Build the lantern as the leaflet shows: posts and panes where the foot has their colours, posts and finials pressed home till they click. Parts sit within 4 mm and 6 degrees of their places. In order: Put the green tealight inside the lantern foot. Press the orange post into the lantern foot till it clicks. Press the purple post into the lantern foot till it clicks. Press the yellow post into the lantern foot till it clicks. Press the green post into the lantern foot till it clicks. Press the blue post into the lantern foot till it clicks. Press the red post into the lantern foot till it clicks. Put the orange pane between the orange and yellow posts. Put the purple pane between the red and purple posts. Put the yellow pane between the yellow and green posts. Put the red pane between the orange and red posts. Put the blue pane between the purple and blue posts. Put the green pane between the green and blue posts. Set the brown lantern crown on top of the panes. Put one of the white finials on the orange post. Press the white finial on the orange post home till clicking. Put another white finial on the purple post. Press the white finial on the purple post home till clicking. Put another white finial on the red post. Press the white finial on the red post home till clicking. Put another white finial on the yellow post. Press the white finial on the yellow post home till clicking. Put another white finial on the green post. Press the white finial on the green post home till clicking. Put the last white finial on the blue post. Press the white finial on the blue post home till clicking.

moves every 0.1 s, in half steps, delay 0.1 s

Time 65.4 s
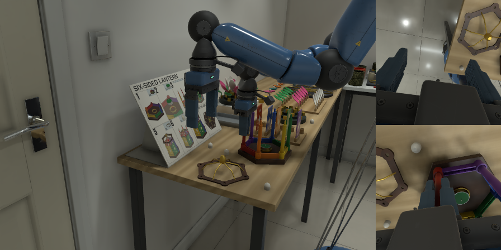C521 R552605508500600500551500586011e628525518 L511568438500600500550500586094e587533434

R502532502
R502534502
hold
hold
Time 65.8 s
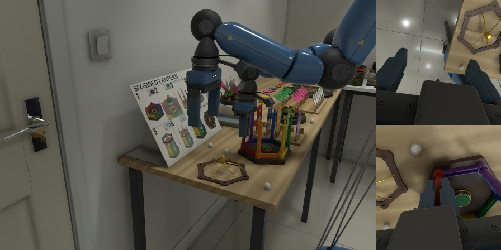C521 R552606508499600501551500586011e627525518 L512567438500600500550500586094e587533434

hold
R504532501498500498519
hold
hold
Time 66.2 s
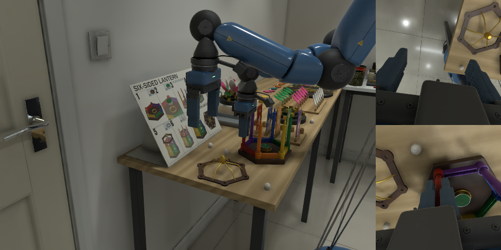C521 R552606508500600500551500586011e627525518 L512567438500600500550500586094e587533434

hold
R507532503500500498500
hold
R509528502
